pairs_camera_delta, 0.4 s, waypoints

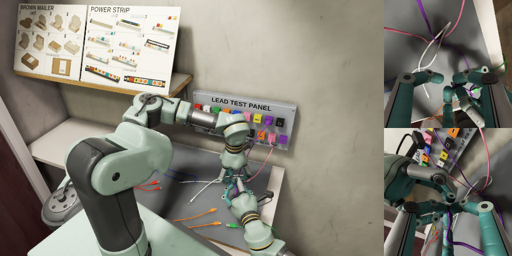R 151 196 939, -19 -55 81, 4 82 57, 6, tips 0 -10 132, 10 6 132, -10 6 132. L 148 188 956, 5 80 59, 94 16 -31, 20, tips 0 18 132, 15 -9 132, -16 -9 132. Base. Camera 799, -6 -83 -56

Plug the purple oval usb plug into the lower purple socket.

R: position x=+41 y=-22 z=-7 rotation rx=+2.2 ry=+23.4 rz=-14.2 grip=-6 thumb thumb_x=+0 thumb_y=+10 thumb_z=-8 index index_x=-14 index_y=-8 index_z=-13 middle middle_x=+14 middle_y=-9 middle_z=-13 | L: position x=-105 y=-34 z=+11 rotation rx=-0.9 ry=-0.2 rz=+0.3 grip=-1 thumb thumb_x=+0 thumb_y=+0 thumb_z=+0 index index_x=+0 index_y=+0 index_z=+0 middle middle_x=+0 middle_y=-1 middle_z=+0 | base forward=+0 left=+0 turn_left=+0.0
